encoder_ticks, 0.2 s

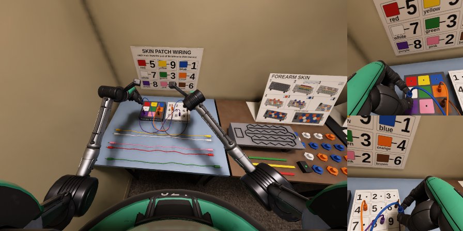R joints 24 12 -35 103 -10 -81 76, 542 -65 170, 27 27 -93, 83 -55 9, 0, tips 14 36 125, 16 57 126, 7 45 63, -10 43 56, -22 42 51. L joints 18 13 -7 101 16 -70 33, 565 181 172, 15 -36 -92, -96 -27 -6, 0, tips 14 -36 124, 16 -58 126, 7 -45 63, -10 -43 56, -22 -42 51. Torso joints 364. Base. Head 0 49. Camera 90 0 618, 64 0 -77, 0 -100 0
2320,2182,1648,3220,1932,1125,2910,0,14,36,125,16,57,126,7,45,63,-10,43,56,-22,42,51,2253,2193,1970,3201,2225,1247,2423,0,14,-36,124,16,-58,126,7,-45,63,-10,-43,56,-22,-42,51,364,0,0,2048,2049,2601

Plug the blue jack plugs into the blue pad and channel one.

2370,2186,1636,3121,1979,1268,3061,0,16,51,120,18,42,121,7,45,63,-10,43,56,-22,42,51,2318,2186,1952,3073,2324,1356,2491,0,16,-49,120,18,-45,121,7,-45,63,-10,-43,56,-22,-42,52,364,0,0,2048,2049,2601
